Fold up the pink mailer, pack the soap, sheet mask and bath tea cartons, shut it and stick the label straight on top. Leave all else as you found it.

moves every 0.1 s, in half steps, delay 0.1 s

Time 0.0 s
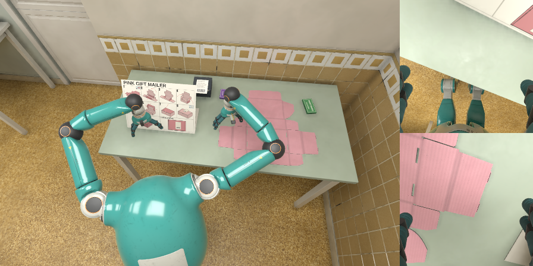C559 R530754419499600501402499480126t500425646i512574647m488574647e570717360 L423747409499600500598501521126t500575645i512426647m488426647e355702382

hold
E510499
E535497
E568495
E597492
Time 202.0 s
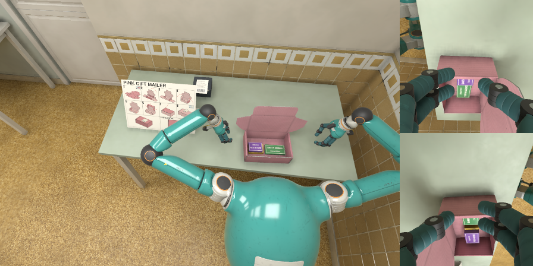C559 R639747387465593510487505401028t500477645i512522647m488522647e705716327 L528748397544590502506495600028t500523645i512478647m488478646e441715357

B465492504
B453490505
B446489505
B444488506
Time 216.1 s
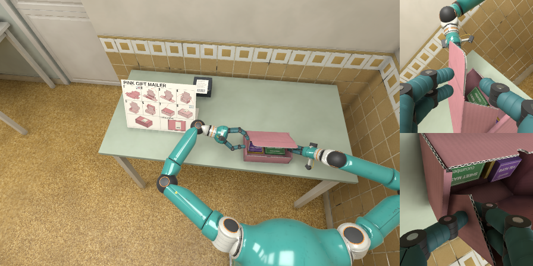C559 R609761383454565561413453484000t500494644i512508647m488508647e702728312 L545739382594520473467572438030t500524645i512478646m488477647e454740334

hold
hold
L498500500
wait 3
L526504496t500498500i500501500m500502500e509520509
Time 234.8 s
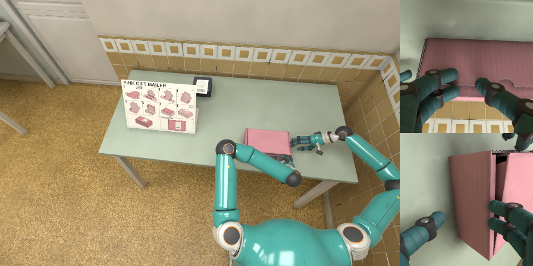C559 R621773390433573512428432512050t500466645i512534646m488534646e698737319 L594770371511571570401500515019t500519645i512482646m488485645e520712358

Lm500496502
Ri500495500m500495500 L500500504m500495502
L501494506506500499500m500494502
L501486506512500497500m500494502
L501480508518500496500m500494502
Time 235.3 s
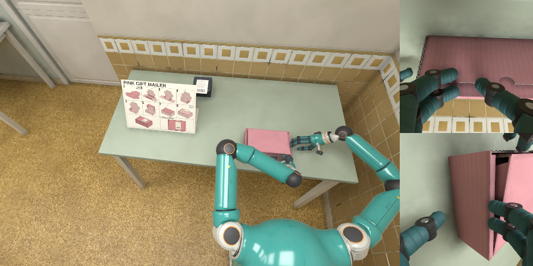C559 R621773390433573512428432512050t500466645i512533647m488533647e698737319 L594768371511568572401500515019t500519645i512482646m488484646e521712358

Ri500495500 L501476510522500498500m500495502
L501472512524500496500
L501468514522500496500
L501464514516498498500
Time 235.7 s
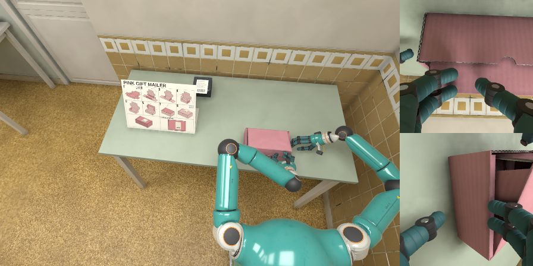C559 R621773390433573512428432512050t500466645i512533647m488533647e698737319 L594762373513556582401500516020t500519645i512482646m488482647e522710357

L503464514510500499500
L503464514500500500500m500500499
L502462516490500501500m500503499
L502460518482500502500
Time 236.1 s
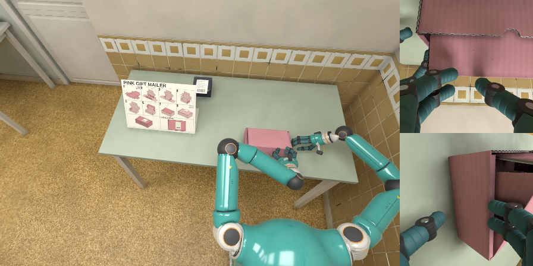C559 R621773390433573512428432512050t500466645i512533647m488533647e698737319 L595755375513552585401500515022t500519645i512482646m488479648e521706356

L502460522476500504500
L505462528472500505500
L505466530470500505500
L504468526472500503500
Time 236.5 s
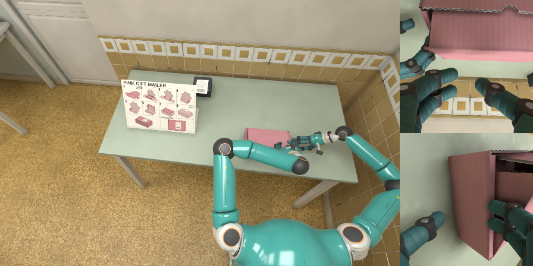C559 R621773390433573512428432512050t500466645i512533647m488533647e698737319 L596746381511568573401500515020t500519645i512482646m488481647e517702355

L504474518478500502500
L501486510
Ri500495500 L500496504498500500500
hold
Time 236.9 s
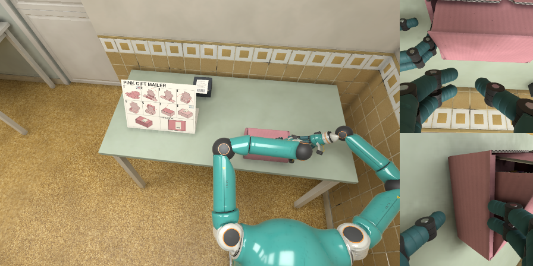C559 R621773390433573512428432512050t500466645i512533647m488533647e698737319 L596741384510576564401500515020t500519645i512482646m488481647e516701354

hold
Ri500494500 L489532465510500499500
L477564432522500498500
L478590436528500495500
L488602457528500495500
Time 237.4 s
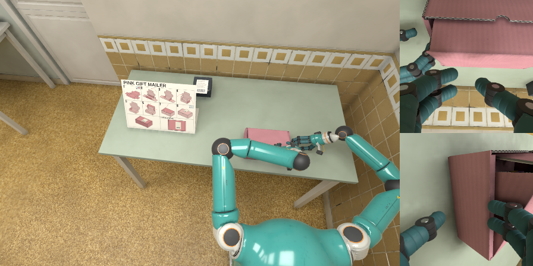C559 R621773390433573512428432512050t500466645i512533647m488533647e698737319 L594748376510571570401500515020t500519645i512482646m488482647e515703355

L496584478520500498500e535536513
Ri500495499 L500556496510500499500e521524508
L501530514
L502512524500500500500
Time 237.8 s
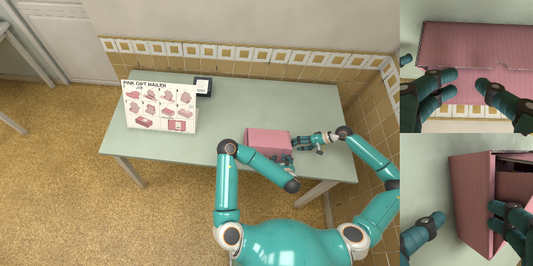C559 R621772390433573512428432512050t500466645i512533647m488533647e698737319 L592765370512559580401500515020t500519645i512482646m488482647e521710358

L502502522
L502496516
L501486514
L501476512498498500500
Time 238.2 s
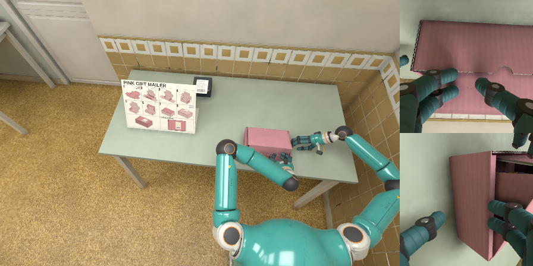C559 R621773390433573512428432512050t500466645i512533646m488533647e698737319 L593766374513559580401500516019t500519645i512482646m488483646e520711358

L501470512494498501500
L501466514492500501500m500498501
L502464518488500501500m500497501
Rm500495499 L504460522484500502500
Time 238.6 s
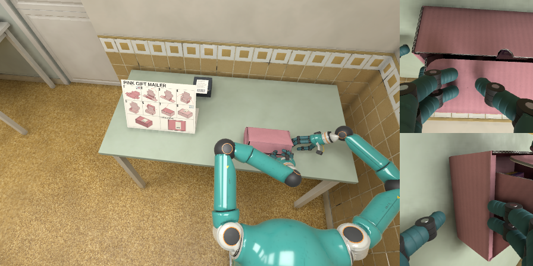C559 R621773390433573512428432512050t500466645i512533646m488533647e698737319 L593761375512561578401500515019t500519645i512482646m488484646e518708357

L504460524482500504500m500497501
L502464524482500504500m500496502
L504466526482498502500m500496502e493482493
L505468528482498502500
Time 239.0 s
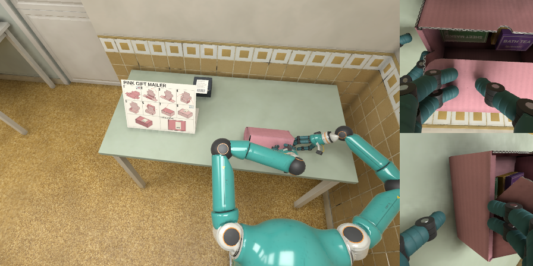C559 R621773390433573512428432512050t500466645i512533646m488533646e698737319 L594752379511571570401500515019t500519645i512482646m488483646e515705356

Ri500495500 L504478520488500503500m500495502
L501488510
L500474500498500500500
L499452488
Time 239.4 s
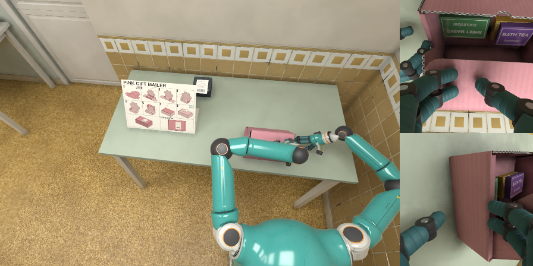C559 R621773390433573512428432512050t500466645i512533646m488533646e698736319 L594746383510576564401500515019t500519645i512482646m488483646e514702355

L495442468m500498501
Rm500495500 L491448449m500502499
L489486423e500472484
L485522411e505482489
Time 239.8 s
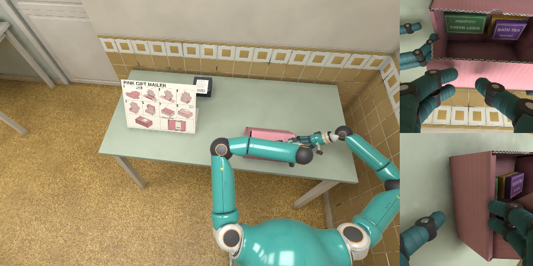C559 R621773390433573512428432512050t500466645i512533646m488533646e698737319 L593735376510576564401500515021t500519645i512482646m488479648e514696352

Ri500494500 L490522443
L498508482m500501500
hold
hold
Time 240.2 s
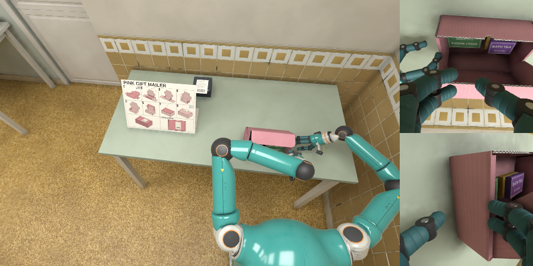C559 R621773390433573512428432512050t500466645i512533647m488533647e698737319 L591738363510576564401500515020t500519645i512482646m488481647e515694350

hold
hold
L495548511518502498500t500498499i500501499m500502499
L492594521534502495500t500491497i500507498m500508498
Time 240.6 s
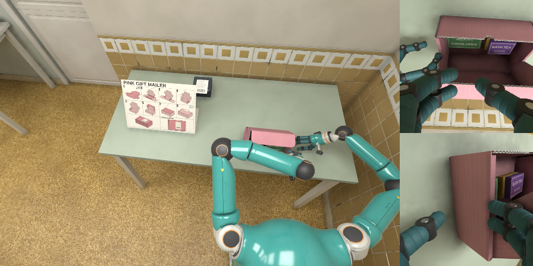C559 R621773390433573512428432512050t500466645i512533647m488533647e698737319 L591739364510575565401500515020t500519645i512482646m488482647e515694350

L499598532536502495500t500497499i500502499m500503499
L506580546532502495500t500491497i500507498m500508498
L509562555522500496500t500501501i500499501m500500501e512540517
L509548557t500493498i500505499m500506498e501530512
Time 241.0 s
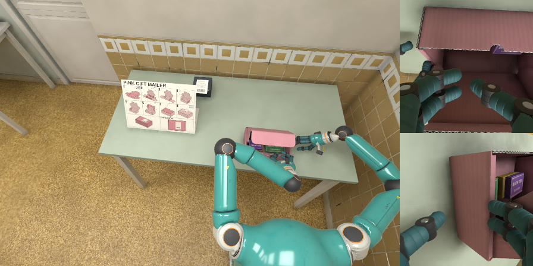C559 R621773390433573512428432512050t500466645i512533647m488533647e698737319 L591759372513557581401500516007t500512643i512487645m488488645e518704355

L510540559t500505503i500497502m500496502
L508536560
L508532558
Rm500494499 L509530553498502500500
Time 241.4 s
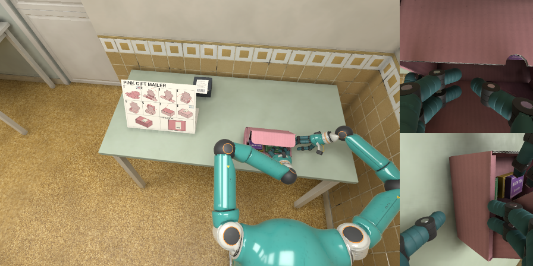C559 R621773390433573512428432512050t500466645i512533647m488533647e698737319 L593767385513555583401500516012t500515645i512486646m488486647e518711358

L509528547496502500500t500501500
L506526540496500500500
L505524528494500501500e502508502
L504524518492500501500
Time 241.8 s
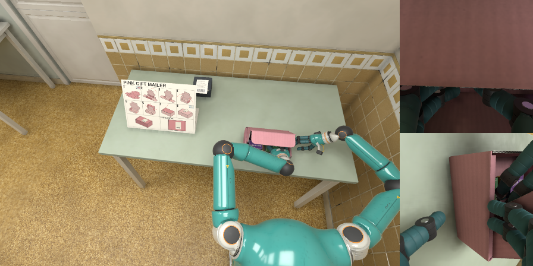C559 R621773390433573512428432512050t500466645i512533647m488533647e698737319 L595773395513557581401500516014t500516646i512485647m488485647e517716359

L501522512484500502500
L501522508476500504500
L501518506474500504500
L503516506476500502500
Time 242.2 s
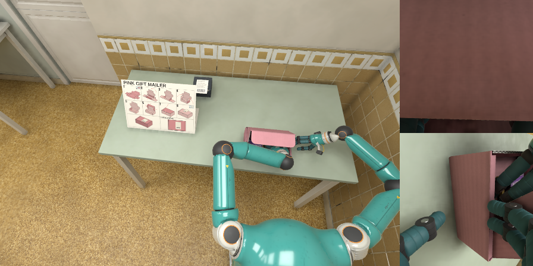C559 R621772390433573512428432512050t500466645i512533647m488533647e698737319 L595778397511568573401500516014t500516646i512485647m488485647e517717360

L500508504484500502500
L500502502
hold
hold
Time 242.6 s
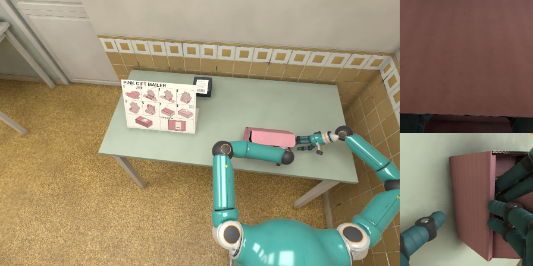C559 R621772390433573512428432512050t500466645i512533647m488533647e698737319 L595780397511574566401500516014t500516646i512485647m488485647e516718360

L500502500
L500508502498500500500
L500514502496500500500
L500512502
Rm500495499 L500512500
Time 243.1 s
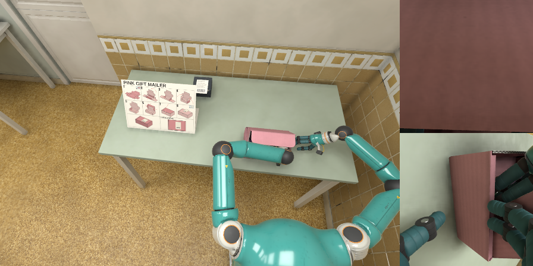C559 R621773390433573512428432512050t500466645i512533647m488533647e698737319 L595781397511575565401500516014t500516646i512485646m488485647e517719360

L500510500498500502500
hold
hold
Li500498502
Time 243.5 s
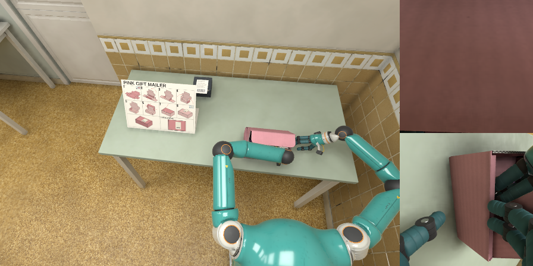C559 R621773390433573512428432512050t500466645i512533647m488533646e698737319 L596781397511575565401500516013t500516646i512486646m488485647e517719360

L496508500
L494508501i500497502
L488510503
L482510504
L480510504
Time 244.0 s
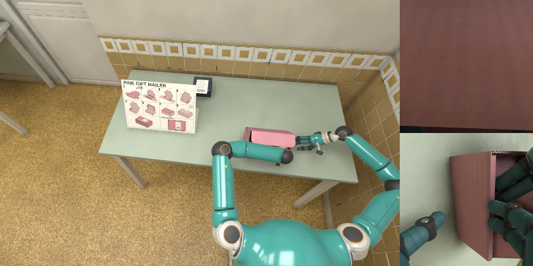C559 R621773390433573512428432512050t500466645i512533647m488533646e698737319 L595781397511575565401501516015t500516646i512483647m488485647e516719360

L482510506
L486510505i500504500
Li500505499
Ri500494499 Li500506499
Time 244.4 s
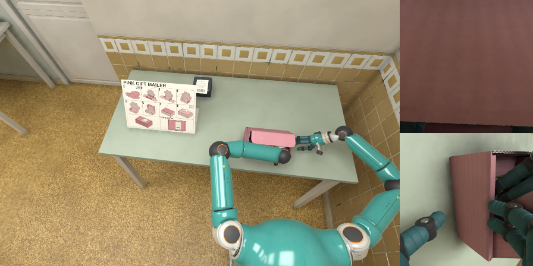C559 R621773390433573512428432512050t500466645i512533647m488533646e698737319 L592781398511575565401501516016t500516646i512481648m488485647e513719360

hold
Li500506499
hold
Rm500495500 L500500500500500500500i500506498
L501496494502500502500
L503492488504500502500i500502499
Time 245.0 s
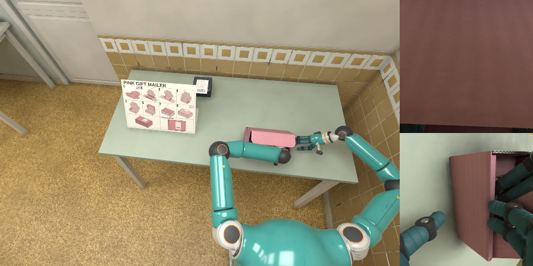C559 R621773390433573512428432512050t500466645i512533646m488533646e698737319 L592781398511576565401501516014t500516646i512486647m488485647e513719360

L513492487i500498501
L519492492i500497501
L514496499
hold
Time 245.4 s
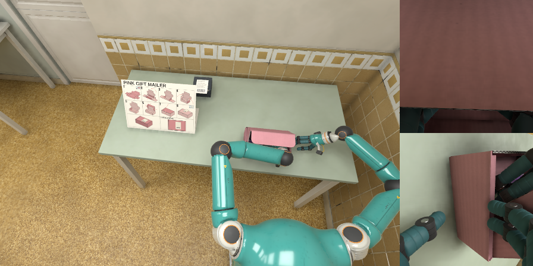C559 R621773390433573512428432512050t500466645i512533646m488533646e698737319 L594779395511574566401500516013t500516646i512487647m488485647e515718360

hold
hold
Lt500497500i500500501
Lt500484501i500502503m500502503
Lt500464496i500501507m500504507
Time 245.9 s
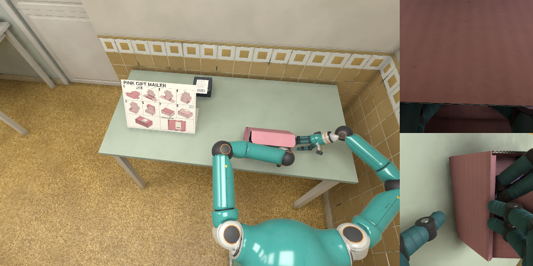C559 R621773390433573512428432512050t500466645i512533647m488533646e698737319 L595779395511574566401500516012t500515646i512485647m488485647e516718360

Lt500451486i500500508m500503508
Lt500459484i500506504m500505504
Lt500474486i500506501m500505501
Lt500479485i500508500m500507500
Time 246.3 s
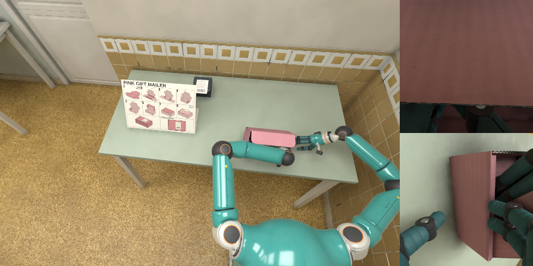C559 R621773390433573512428432512050t500466645i512533647m488533646e698737319 L595779395511574566401500516000t500480644i512479657m488479657e516718360

Lt500483488i500508499
Lt500486489i500508500m500508500
L498504502500504496500m500506500
L496510504499510488500t500484487m500507499
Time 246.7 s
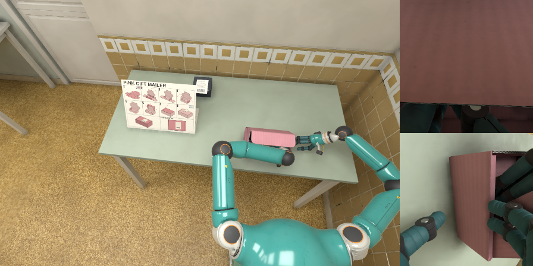C559 R621773390433573512428432512050t500466645i512533647m488533646e698737319 L595779395511574566401500517000t500479644i512476658m488475658e516718360

Rm500496500 L496512504497510488500t500483486i500511499m500508499
Rm500496501 L498510502t500482485i500512499m500508499
Ri500494500 Lt500483485m500511499
hold
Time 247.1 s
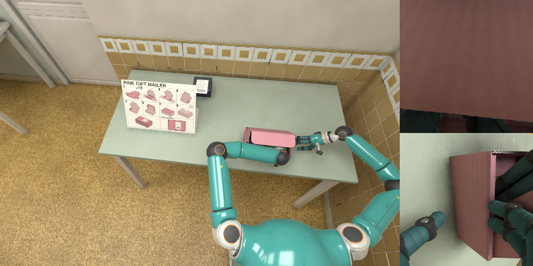C559 R621773390433573512428432512050t500466645i512533646m488533647e698737319 L595780396520574564403507522000t500479643i512476658m488476658e511720360

L498510500t500482484m500509499
Lt500481483m500507499
Rm500495499 Lt500482484i500512498m500508499
L496510502t500480481i500514498
L490510503t500483484i500514498m500507499
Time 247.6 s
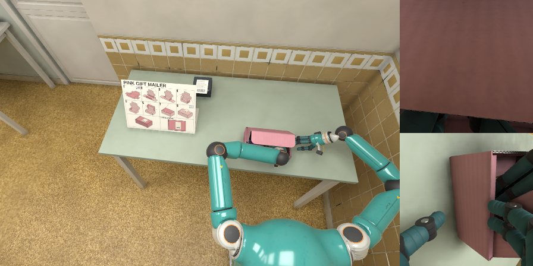C559 R621773390433573512428432512050t500466645i512533647m488533647e698737319 L595780396520574565403507522000t500480643i512477658m488477658e510720360

L482510504500500502500t500485485
Ri500494499 L480510504t500483483i500516497
L482510504i500518497
Ri500494499 L488510503i500519496m500505500
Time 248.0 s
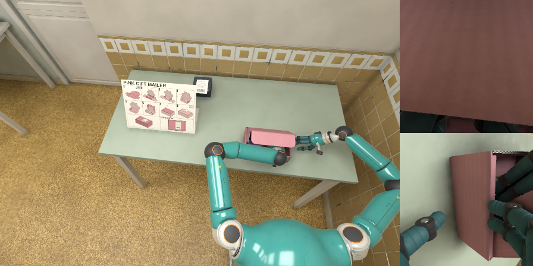C559 R621773390433573512428432512050t500466645i512533647m488533647e698737319 L593780396521573565403508522000t500482643i512478658m488478658e508720360

Lt500482483i500521496
L494510503i500520496m500504500
Lt500482482i500521496
Lt500483483i500524494
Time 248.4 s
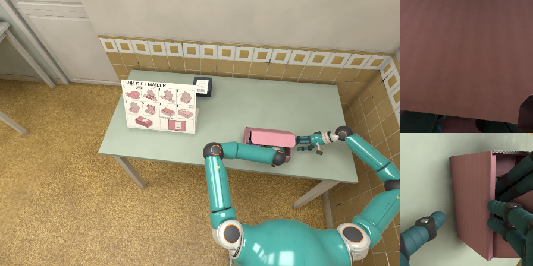C559 R621773390433573512428432512050t500466645i512533647m488533647e698737319 L592780396521573565403508522000t500481642i512480657m488478658e507720360

Li500525494
Lt500482482i500526494
L502498500499496506500i500526494
Rm500496499 L504494498497492512500i500517496
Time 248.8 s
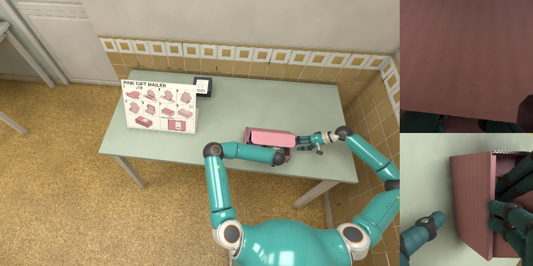C559 R621773390433573512428432512050t500466645i512533646m488533647e698737319 L591780396520573565403507522000t500483642i512483657m488479658e506720360

L507492493497490514500t500482482i500506499
L507494487495492513500t500480481i500505499
L504496484489496507500i500504499
L502498480480500504500i500503500
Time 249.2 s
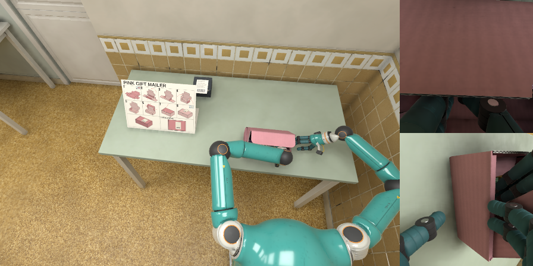C559 R621773390433573512428432512050t500466645i512533646m488533646e698737319 L593778394510577563401499516000t500484641i512483657m488480658e513718360

Ri500494500 L500500478476500504500t500482483
L500500480476500504500
L501500488482500502500t500480480
Lt500483484
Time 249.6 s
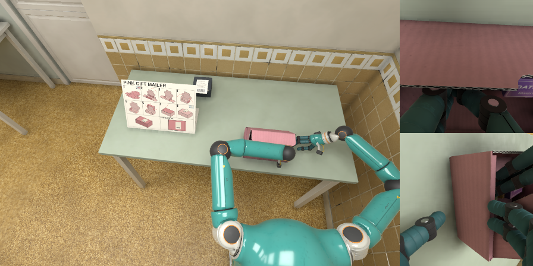C559 R621773390433573512428432512050t500466645i512533646m488533646e698737319 L593778389508586551401499516000t500483641i512482657m488479658e514717360

Lt500483483
Lt500483484
Lt500483484
Rm500495500
hold
hold
L500502502m500503500
Lt500482483
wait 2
L500504502
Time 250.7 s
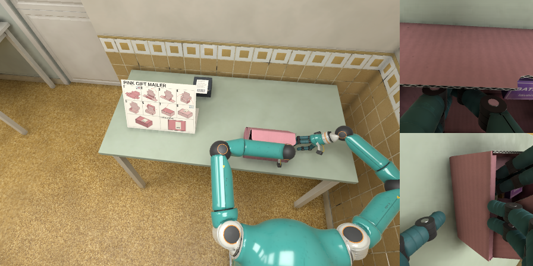C559 R621773390433573512428432512050t500466645i512533647m488533647e698737319 L593778389508587548401500516000t500483641i512481657m488479658e514717360

L500510502498500500500
L500512500496500500500t500482484
L500510500
L500508500
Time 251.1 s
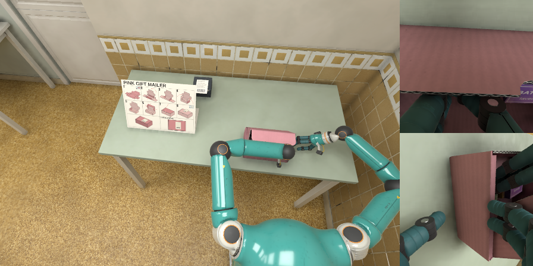C559 R621773390433573512428432512050t500466645i512533647m488533647e698737319 L593780389508588547401500516000t500482641i512481657m488479658e514718360

hold
Ri500495500 L498506502t500484485m500503500
hold
Lt500484484
L497506506502500500500t500484485m500504500
L495506513506500499500t500482484
